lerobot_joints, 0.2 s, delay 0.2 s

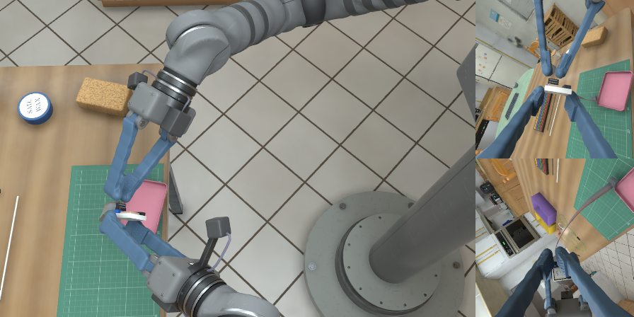R joints 48 24 -35 98 -142 66 88, 690 -18 1064, 60 69 -40, -52 -5 -85, 4. L joints 76 43 -83 97 -117 21 -58, 691 36 1052, 60 -73 -33, -52 -4 -85, 34. Camera 563 275 1808, -7 -39 -92, -99 17 1
{"right_j1.pos": 47.7, "right_j2.pos": 23.7, "right_j3.pos": -35.2, "right_j4.pos": 98.4, "right_j5.pos": -142.2, "right_j6.pos": 66.0, "right_j7.pos": 87.6, "right_grip.pos": 3, "left_j1.pos": 76.1, "left_j2.pos": 43.0, "left_j3.pos": -83.4, "left_j4.pos": 97.5, "left_j5.pos": -116.6, "left_j6.pos": 20.9, "left_j7.pos": -58.1, "left_grip.pos": 28}

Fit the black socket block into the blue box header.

{"right_j1.pos": 47.8, "right_j2.pos": 23.2, "right_j3.pos": -35.5, "right_j4.pos": 98.1, "right_j5.pos": -142.7, "right_j6.pos": 65.9, "right_j7.pos": 87.9, "right_grip.pos": 6, "left_j1.pos": 76.0, "left_j2.pos": 43.0, "left_j3.pos": -83.4, "left_j4.pos": 97.5, "left_j5.pos": -116.7, "left_j6.pos": 20.9, "left_j7.pos": -58.0, "left_grip.pos": 20}
